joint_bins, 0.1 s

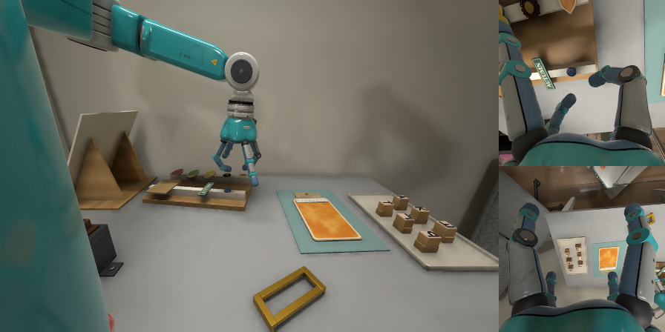R joints 102 33 -69 92 105 -96 -8, 418 -32 1057, 0 0 -100, 0 100 0, 126, tips 0 -73 123, 72 0 123, 0 72 123, -72 0 123. L joints 75 88 -84 115 -87 76 27, 388 410 890, -5 6 -100, 96 -26 -7, 28, tips 0 21 111, 94 0 111, 0 -21 111, -95 0 110. Torso joints 412. Head 49 19. Camera 138 71 1047, 62 72 -33, 76 -65 0

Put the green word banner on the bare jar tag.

128 128 128 128 128 128 128 255 128 128 128 128 128 128 128 128 128 128 128 128 122 141 127 136 123 119 99 57 128 128 128 128 128 128 128 128 128 128 128 128 128 128 128
